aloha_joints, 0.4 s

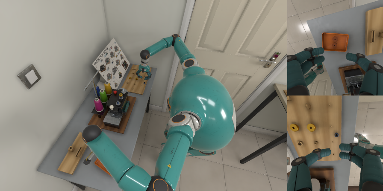R joints 91 89 -62 124 93 -83 -126, 429 -276 87, 0 1 -100, -100 -8 0, 18, tips 0 -18 129, 12 17 131, -12 17 131. L joints 85 111 -55 112 -73 86 15, 422 433 170, 1 1 -100, 98 -21 1, 50, tips 0 34 131, 12 -33 132, -12 -33 132. Torso joints 368. Base. Camera 179 618 918, 17 -64 -75, -95 -30 4
[1.491, 1.942, -0.954, 1.962, -1.280, 1.496, 0.255, 0.39, 0.000, 0.034, 0.131, 0.012, -0.033, 0.132, -0.012, -0.033, 0.132, 1.587, 1.547, -1.090, 2.171, 1.625, -1.451, -2.193, 0.14, 0.000, -0.018, 0.129, 0.012, 0.017, 0.131, -0.012, 0.017, 0.131, 0.368, 0.000, 0.000, 0.000]

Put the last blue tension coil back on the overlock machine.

[1.491, 1.941, -0.954, 1.962, -1.282, 1.497, 0.255, 0.39, 0.000, 0.034, 0.131, 0.012, -0.033, 0.131, -0.012, -0.032, 0.131, 1.518, 1.584, -1.110, 2.172, 1.580, -1.383, -2.237, 0.14, 0.000, -0.019, 0.129, 0.012, 0.018, 0.131, -0.012, 0.018, 0.131, 0.368, 0.000, 0.000, 0.000]
